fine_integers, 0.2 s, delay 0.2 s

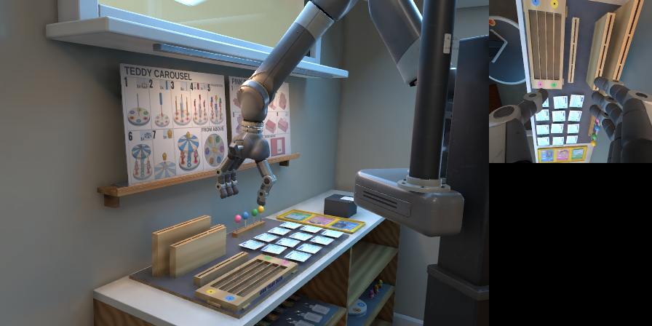R 414 348 225, 8 6 -100, 76 65 10, 82, tips 0 -54 176, 30 51 178, 0 51 178, -30 51 178. Base. Camera -671 697 478, 94 -30 -14, -30 -95 3
41412,34806,22542,12918,28100,1331,8191,0,-5435,17605,3034,5087,17802,0,5086,17802,-3034,5086,17802,0,0,0

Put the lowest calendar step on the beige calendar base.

40970,35900,22313,13331,27903,1411,8163,0,-5357,17607,3034,5134,17803,0,5135,17803,-3034,5135,17803,-1,0,1
